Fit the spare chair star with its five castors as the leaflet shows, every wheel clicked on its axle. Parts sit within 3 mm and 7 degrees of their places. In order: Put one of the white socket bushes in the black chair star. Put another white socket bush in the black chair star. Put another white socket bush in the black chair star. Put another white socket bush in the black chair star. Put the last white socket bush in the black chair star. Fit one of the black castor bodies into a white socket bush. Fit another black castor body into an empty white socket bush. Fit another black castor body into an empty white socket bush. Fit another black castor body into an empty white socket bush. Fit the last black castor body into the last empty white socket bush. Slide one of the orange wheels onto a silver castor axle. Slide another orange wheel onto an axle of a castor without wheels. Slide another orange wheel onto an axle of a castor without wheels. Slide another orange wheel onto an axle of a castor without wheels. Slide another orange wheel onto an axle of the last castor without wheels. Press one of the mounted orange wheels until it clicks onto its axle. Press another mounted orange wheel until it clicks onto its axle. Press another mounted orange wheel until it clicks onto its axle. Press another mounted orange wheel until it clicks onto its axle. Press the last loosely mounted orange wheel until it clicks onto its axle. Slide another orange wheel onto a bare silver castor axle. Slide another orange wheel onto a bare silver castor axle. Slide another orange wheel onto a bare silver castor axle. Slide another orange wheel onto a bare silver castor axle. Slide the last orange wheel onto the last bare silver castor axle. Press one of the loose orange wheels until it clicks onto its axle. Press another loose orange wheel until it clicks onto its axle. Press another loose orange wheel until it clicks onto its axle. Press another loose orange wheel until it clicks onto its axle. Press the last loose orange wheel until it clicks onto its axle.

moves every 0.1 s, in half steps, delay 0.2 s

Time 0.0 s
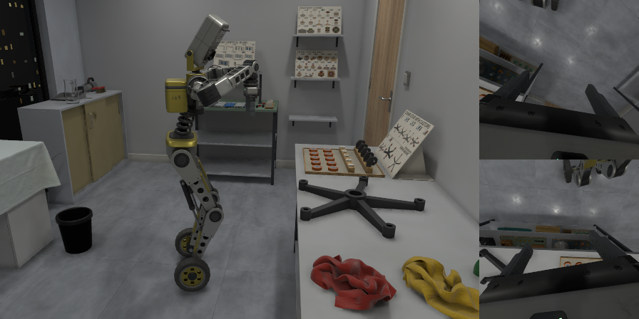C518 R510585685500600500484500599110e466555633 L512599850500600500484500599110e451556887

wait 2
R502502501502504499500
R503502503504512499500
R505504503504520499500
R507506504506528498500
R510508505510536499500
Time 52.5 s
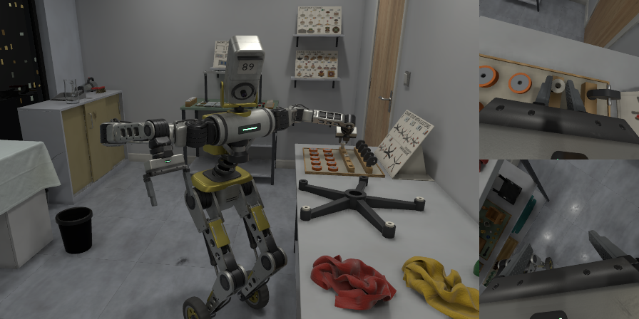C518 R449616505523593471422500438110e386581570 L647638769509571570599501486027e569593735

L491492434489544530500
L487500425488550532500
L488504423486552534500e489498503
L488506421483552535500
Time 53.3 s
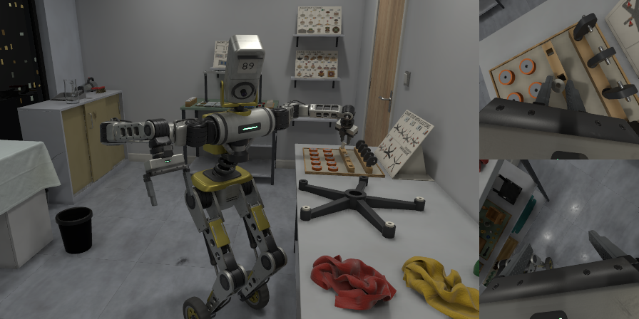C518 R449616505523593471422500438110e386580570 L642635740514587547561529427027e566589736

L477502425487554530500e504504499
L475502426485556527500e504500499
L472502429486558525500e500502500
L470502429486558523500
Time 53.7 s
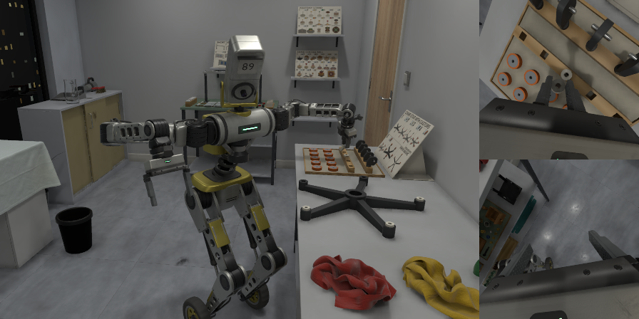C518 R449616505523593471422500438110e386581570 L638635724510594533520531407027e567588736

L467502430484558523500e504488501
L467502430484558523500e505478495
L467502430486558523500e514486495
L467500430486558523500e518502494
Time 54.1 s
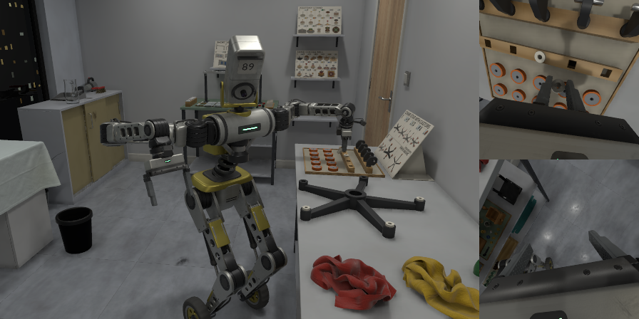C518 R450616505523593471422500438110e386581570 L631636709505598519473520406027e568586736

L465500432484558523500
L462500435483558521500
L462500437483558521500e516486492
L461500441481558518500e516486492
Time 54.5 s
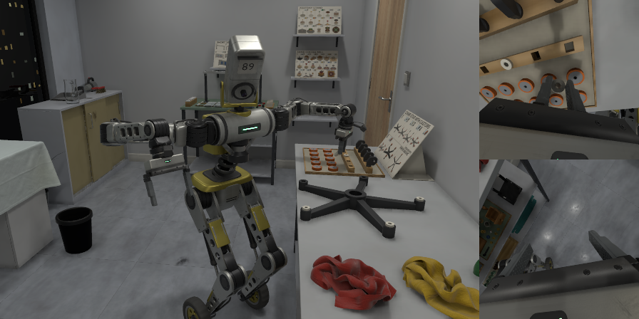C518 R450616505523593471422500438110e386581570 L624636694494599509433503426027e572586734

L460500445481558518500
L459500449479558518500
L457500448479558518500
L455500448478558515500
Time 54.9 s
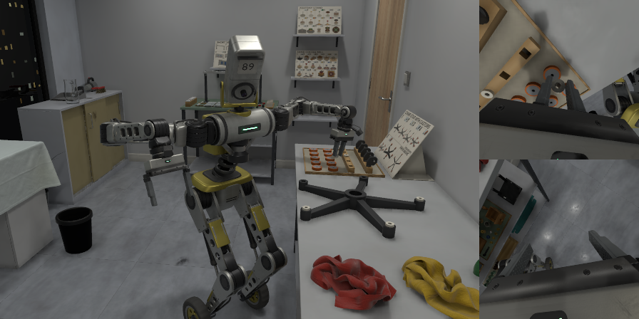C518 R449616505523593471422500438110e386581570 L616636683484599501411486457027e574585733

L454498450478558515500e521512489
L456498452480558516500e526512488
L458498453479558518500e531508483
L457498455477558517500e531504481
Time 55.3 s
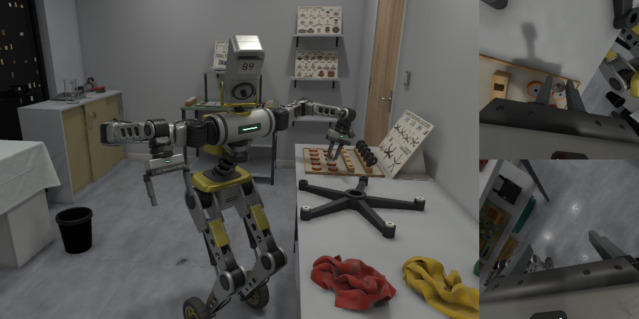C518 R449616505523593471422500438110e386581570 L607636672472596495404472501027e578586731

L457498457475556517500e525506481
L456498461473556516500
L457498465471554518500
L459498467471554518500
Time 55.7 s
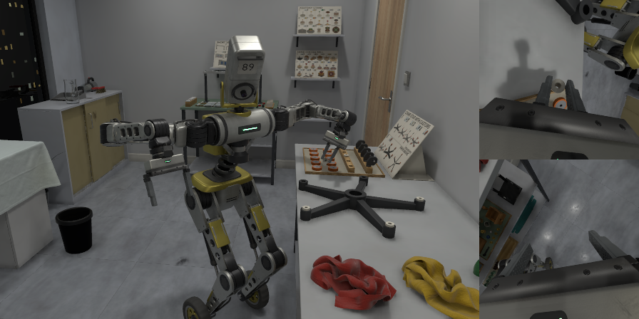C518 R449616505523593471422500438110e386581570 L596635661457590495422465551027e586587726

L458498469469554517500
L458498469469554519500
L458496471469552519500
L460496472469552519500
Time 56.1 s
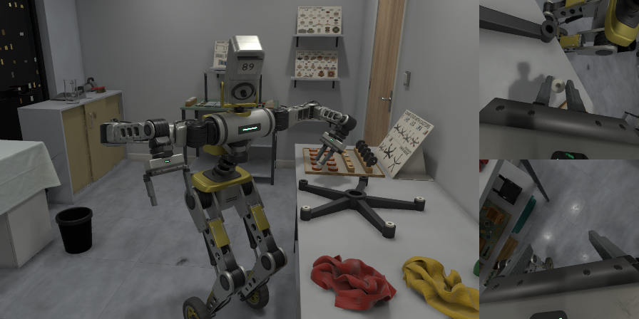C518 R450616505523593471422500438110e386581570 L587635654443582496454472584027e592587722

L459498474471552518500
L463500473473548516500
L467502474476540513500
L474504479484526508500
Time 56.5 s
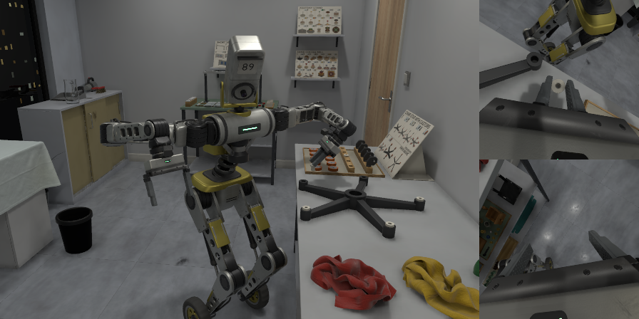C518 R449616505523593471422500438110e386581570 L579634648434575502489487599027e597587717

L483502486490516506500
hold
L499500498
L500500500500500500500
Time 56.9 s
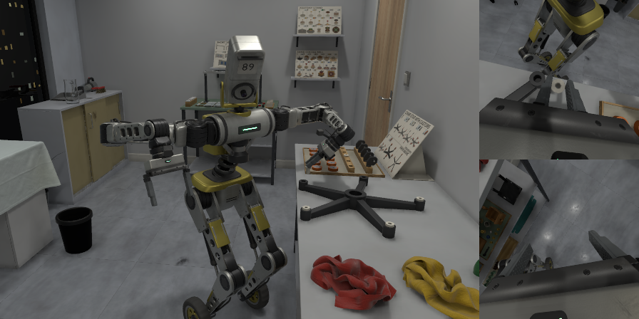C518 R449616505523593471422500438110e386581570 L573635644429570509512500599027e602588710

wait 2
L496502491
L490504481
L482506465
L474508453
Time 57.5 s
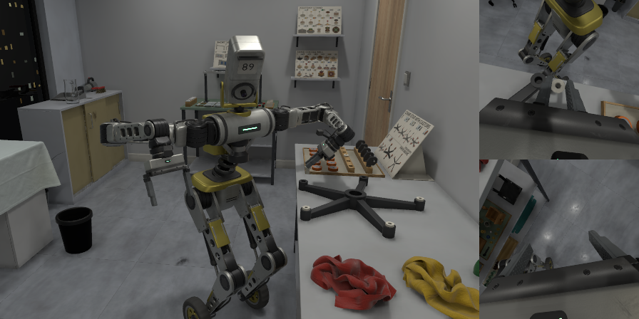C518 R449616505523593471422500438110e386581570 L573635642429570509512500599027e604588708

L475514457
L483518469
L492522484
L498526493499500498500
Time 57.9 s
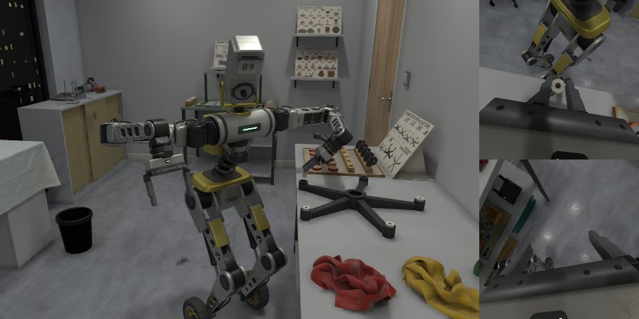C518 R449616505523593471422500438110e386581570 L568637634429570509513500599027e609588700

L500530500
L500532500
L502524500
L502514500e503496495
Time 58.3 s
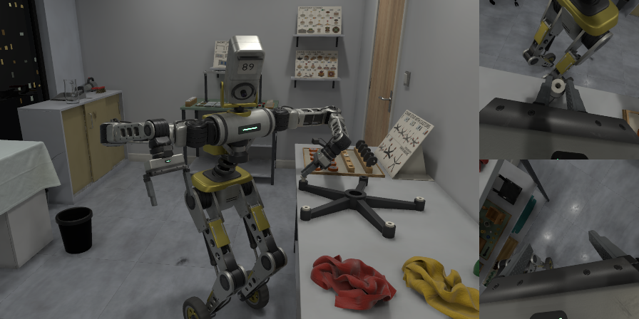C518 R449616505523593471422500438110e386581570 L567642632430571509513500599027e609589698

L500508500
L500504500
hold
hold
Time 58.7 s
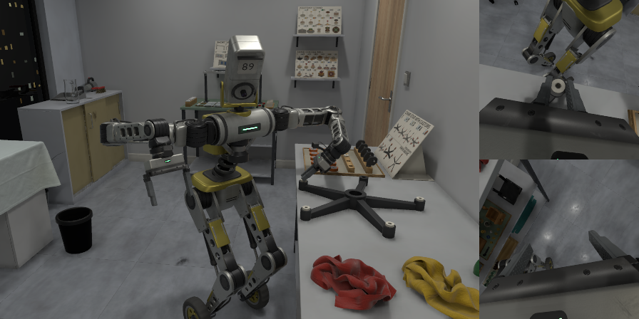C518 R449616505523593471422500438110e386581570 L567646632430571509513500599027e610589697

L500504500500500500517
hold
hold
hold
hold
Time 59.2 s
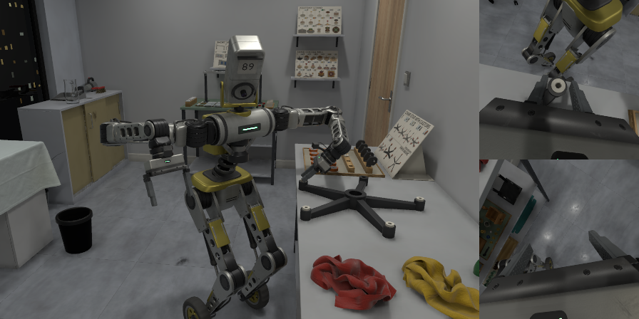C518 R449616505523593471422500438110e386581570 L567646632430570509513500599044e610589697

hold
L504490499
L510482502500498500500
L523472514500492498500
L538468532503484497500
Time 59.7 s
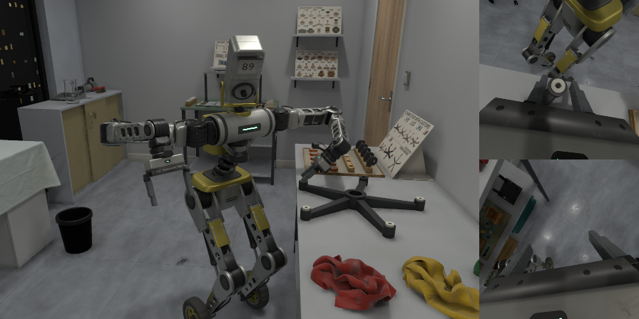C518 R449616505523593471422500438110e386581570 L568645632430571509513500599044e610589698

L552474558505474495500
L563486581506464493500
L570492595506456491500e405500603
L571494599508454492500e405502588
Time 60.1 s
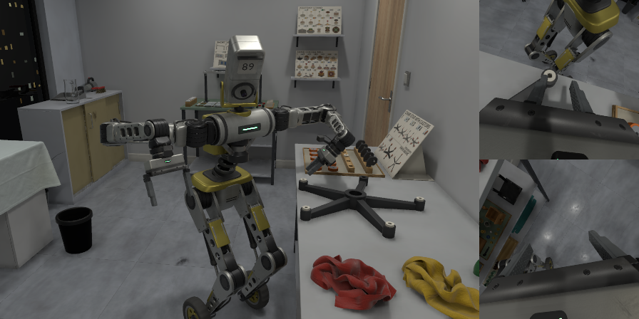C518 R449616505523593471422500438110e386581570 L575640639431572502501498600044e603588709

L573494600508454492500e409502571
L574494602509454490500e417500554
L574494602509454490500e429500540
L574494602508456492500e442500529
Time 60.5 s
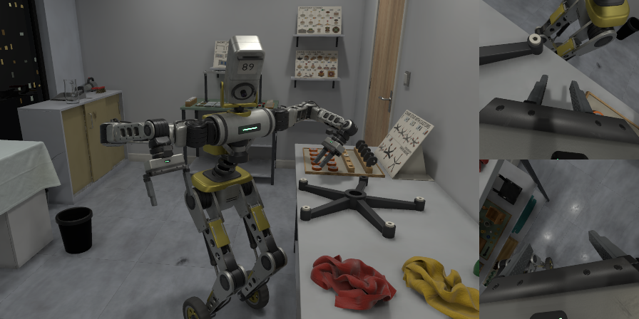C518 R449616505523593471422500438110e386581570 L590638660438577483467495594044e583588728

L574496602508456492500
L576494603508454492500e466478512
L576494605509454490500e480474507
L578494603509454490500e489484503
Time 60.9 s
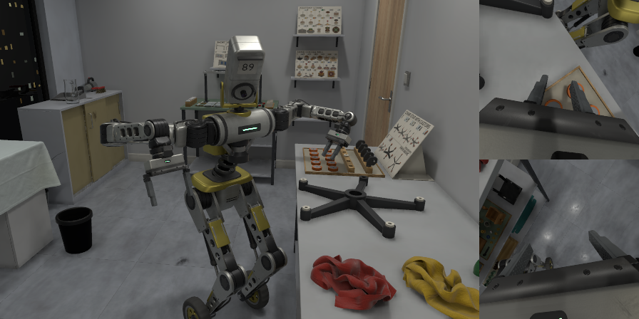C518 R449616505523593471422500438110e386581570 L608636685454582466434493575044e568586736

L580496604509454490500e504496499
L579496606509454490500
L578496603509454490500
L575496600509456490500
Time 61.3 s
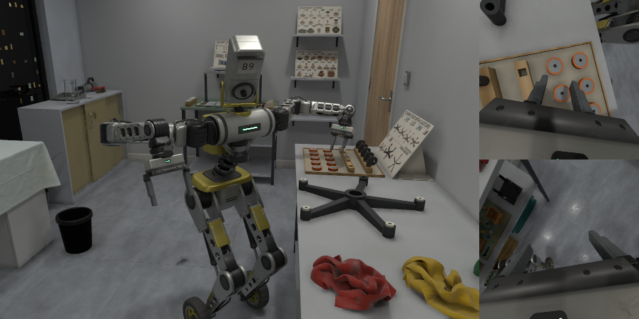C518 R449616505523593471422500438110e386581570 L622635704470586459414495551044e567584736

L566504584508462492500
L552512564506470493500
L534514537505482495500
L521512517503490497500
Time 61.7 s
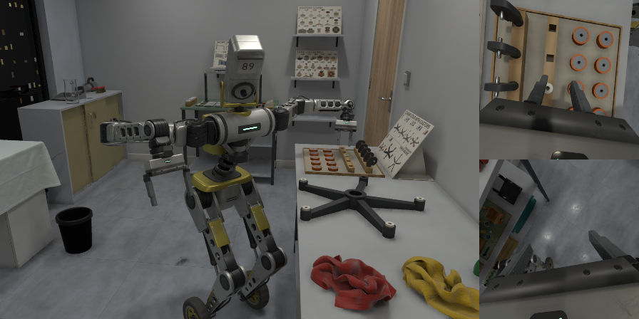C518 R449616505523593471422500438110e386581570 L638635727490590457402499519044e574584733

L509508504502496499500
hold
hold
hold
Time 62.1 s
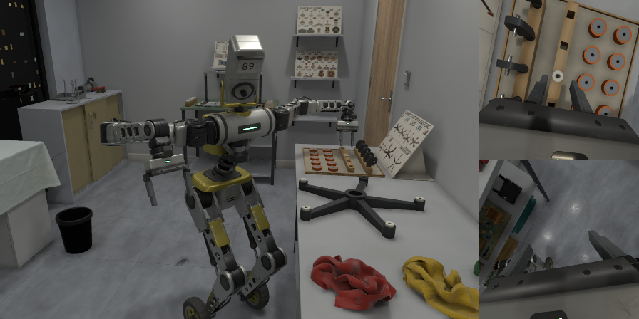C518 R449616505523593471422500438110e386581570 L642637731495590458401500512044e576584732

hold
L500506498
L501514496
L500526492
L499534487
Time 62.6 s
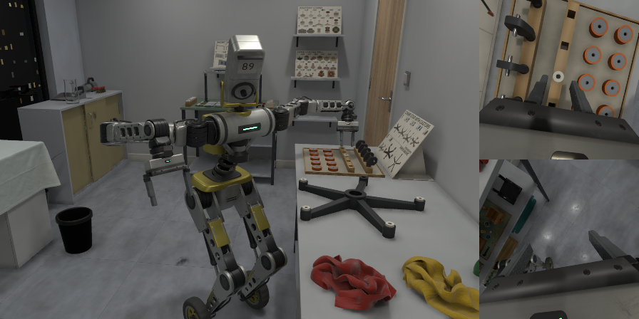C518 R449616505523593471422500438110e386581570 L642638730495591458401500512044e576584732

L499538487e497516503
L499538487e498518500
L498528489e498514501
L499516494500500500460
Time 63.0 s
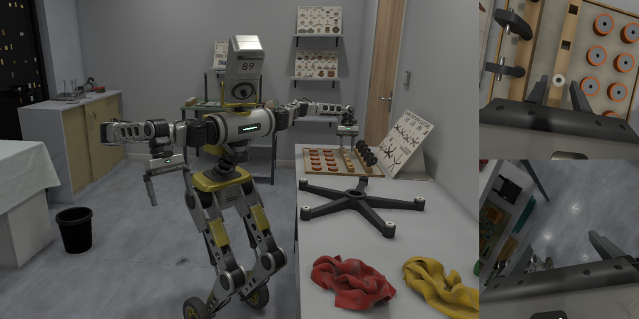C518 R449616505523593471422500438110e386581570 L642645728495591458401500512044e575587733

L499508498500500500460
L500504500500500500468
hold
hold
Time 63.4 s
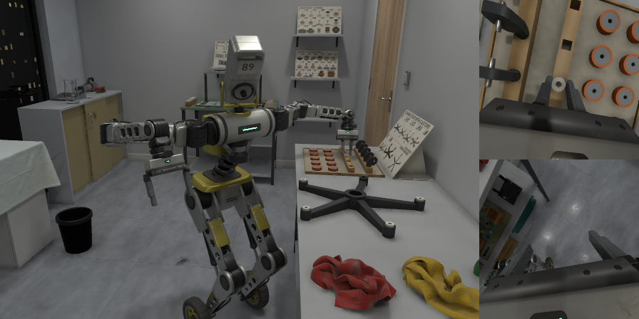C518 R449616505523593471422500438110e386581570 L642648727495591458401500512027e575588733

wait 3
L500494500
L500482500
L500460498
L501444496
L499442477
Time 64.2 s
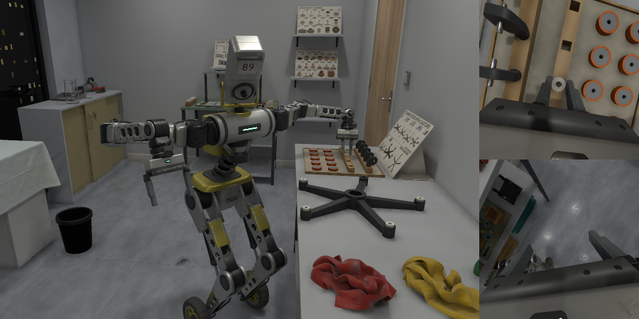C518 R450616505523593471422500438110e386581570 L642646727495591458401500512027e575588733

L499450452
L499464419
L497476392
L497484378e500500500
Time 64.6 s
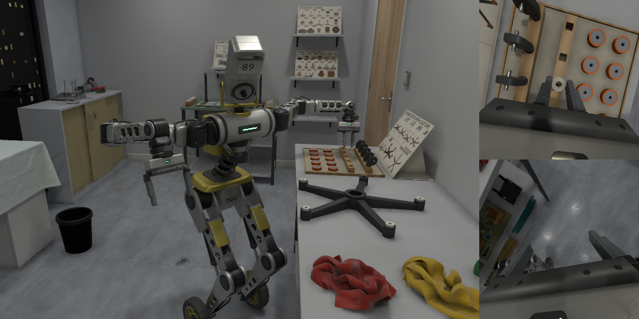C518 R449616505523593471422500438110e386581570 L642634720495591458401500512027e572583734

L496490373e509504496
L496496371e521502491
L498502372e532504485
L498508372
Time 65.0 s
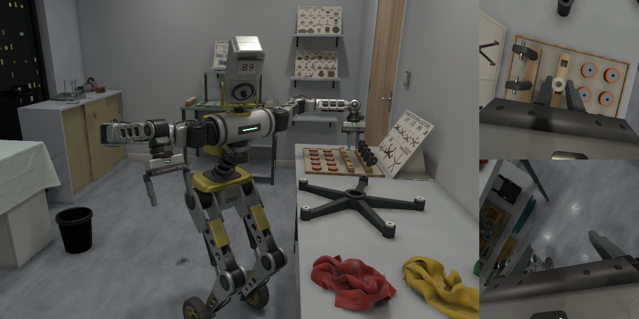C518 R449616505523593471422500438110e386582570 L641631697495591458401500512027e573583734

L497512376
L497518386
L498522399
L497520427498500500500
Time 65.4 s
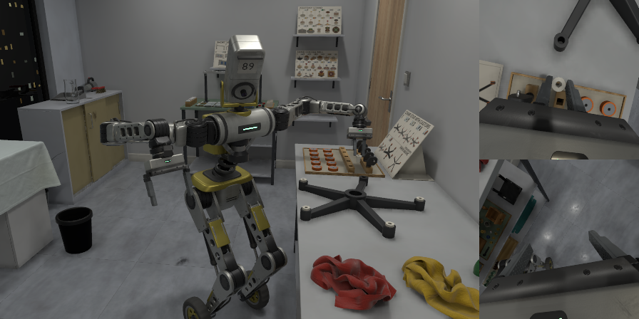C518 R449616505523593471422500438110e386581570 L640633667495591458401500512027e584583728

L498512456
L500506482
hold
L500500500
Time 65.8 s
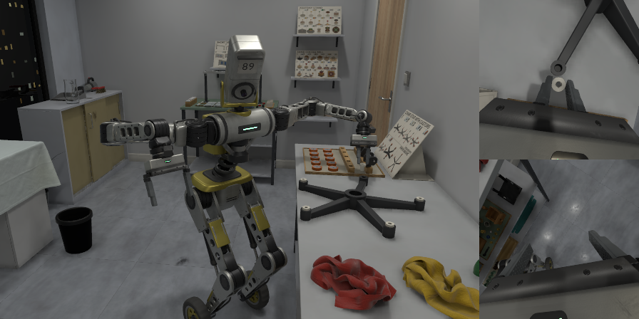C518 R449616505523593471422500438110e386581570 L640636653495590457401500512027e589583724

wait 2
L500500492
L498500481
L499502471
L498506467
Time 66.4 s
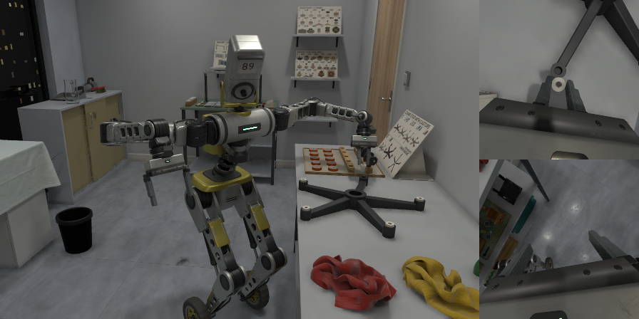C518 R449616505523593471422500438110e386581570 L640636652495590457401500512027e589583724

L498514473
L500520484
L501524494
L500526500
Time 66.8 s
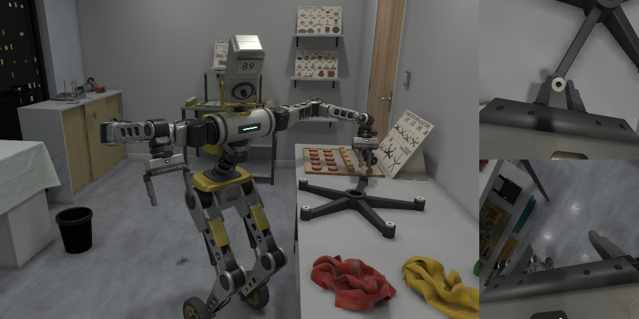C518 R449616505523593471422500438110e386581570 L639639645495590458401500513027e593584721

L500528500
L500526500
L500520500
L500514500
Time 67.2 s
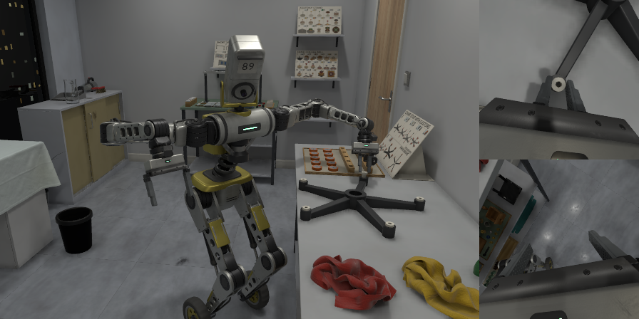C518 R449616505523593471422500438110e386581570 L639644645495590457401500512027e593584720

L500506500
hold
hold
L500500500500500500517
